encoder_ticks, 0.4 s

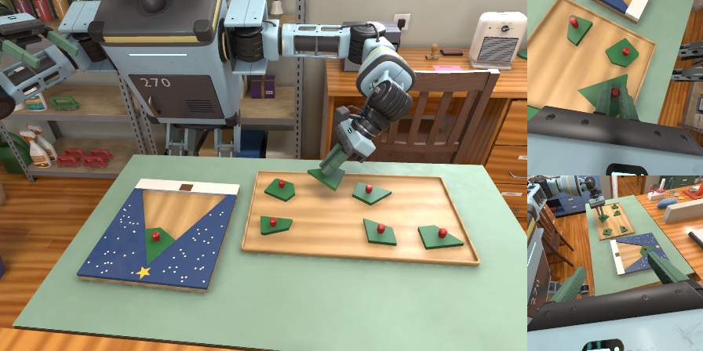R joints 94 40 -18 121 -73 87 -10, 412 -129 343, 15 85 -51, 99 -10 13, 110. L joints 101 91 -79 92 -52 77 -82, 424 484 73, 14 -60 -79, -97 -23 0, 15. Torso joints 396. Base. Camera 1134 441 593, -78 -13 -61, -13 99 -4
3116,2498,1843,3427,1217,3043,1936,110,3202,3086,1147,3098,1458,2924,1117,15,396,0,0,2048

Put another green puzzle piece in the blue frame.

3116,2498,1843,3427,1217,3043,1936,110,3205,3111,1162,3179,1437,2851,1242,0,396,0,0,2048
